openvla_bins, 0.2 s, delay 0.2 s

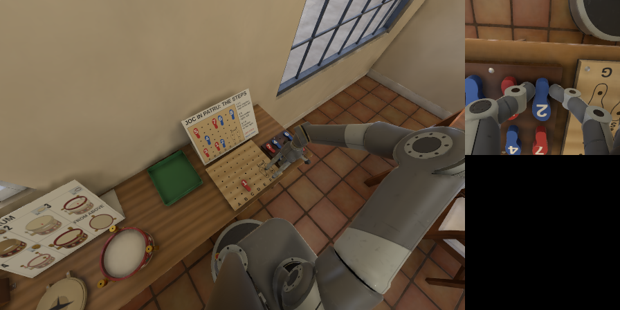R 311 37 932, -1 47 88, -80 52 -29, 19, tips 0 -23 177, 30 124 157, 0 19 179, -30 125 157. Base. Head 56 62. Camera 1685, 0 -46 -89

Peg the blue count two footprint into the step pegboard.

128 126 124 128 128 128 4 128 129 128 128 124 131 128 126 127 128 124 131 128 128 128 128 128
